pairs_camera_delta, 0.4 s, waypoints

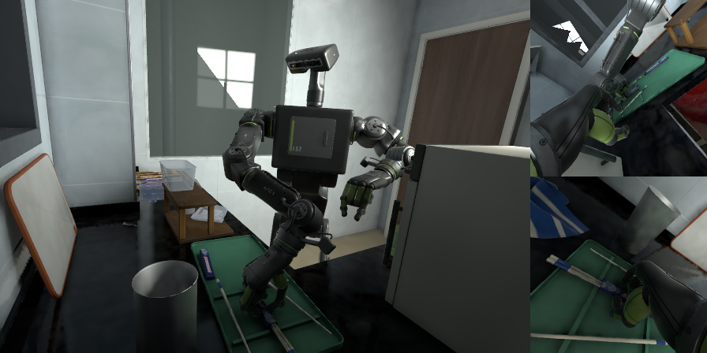R -3 288 550, -2 99 13, -90 4 -42, 8, tips 17 31 106, 18 63 108, 6 45 62, -11 42 56, -22 41 51. L 230 100 704, -32 95 -3, 82 29 49, 19, tips 15 -23 124, 16 -71 125, 6 -43 74, -10 -40 66, -22 -39 60. Base. Camera 1214, 7 -97 -23

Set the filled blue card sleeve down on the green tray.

R: position x=+1 y=+2 z=+0 grip=+3 thumb thumb_x=+0 thumb_y=-3 thumb_z=+1 index index_x=+0 index_y=+3 index_z=+0 middle middle_x=+0 middle_y=+0 middle_z=+0 ring ring_x=+0 ring_y=+0 ring_z=+0 little little_x=+0 little_y=+0 little_z=+0 | L: position x=+0 y=+0 z=+0 grip=+1 thumb thumb_x=+0 thumb_y=+0 thumb_z=+0 index index_x=+0 index_y=+0 index_z=+0 middle middle_x=+0 middle_y=+0 middle_z=+0 ring ring_x=+0 ring_y=+0 ring_z=+0 little little_x=+0 little_y=+0 little_z=+0 | base forward=+0 left=+0 turn_left=+0.0
